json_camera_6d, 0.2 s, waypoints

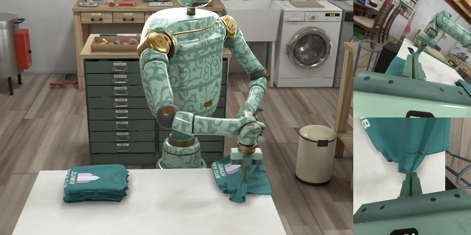R 253 230 1887, -1 92 40, 100 1 2, 3. L 325 77 2102, 3 40 -92, -95 -28 -15, 3. Base. Camera 1803, 1 -92 -38
{"right": {"position": [0.253, 0.230, 1.887], "rotation": [-0.015, -0.396, 0.918, 1.000, 0.008, 0.019], "gripper": 0.003}, "left": {"position": [0.325, 0.077, 2.102], "rotation": [0.312, -0.875, -0.369, -0.950, -0.275, -0.149], "gripper": 0.003}, "base": [0.000, 0.000, 0.000]}

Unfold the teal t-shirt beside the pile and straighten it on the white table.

{"right": {"position": [0.259, 0.230, 1.888], "rotation": [-0.015, -0.396, 0.918, 1.000, 0.007, 0.019], "gripper": 0.001}, "left": {"position": [0.324, 0.077, 2.102], "rotation": [0.310, -0.876, -0.370, -0.950, -0.274, -0.148], "gripper": 0.001}, "base": [-0.003, -0.003, 0.000]}
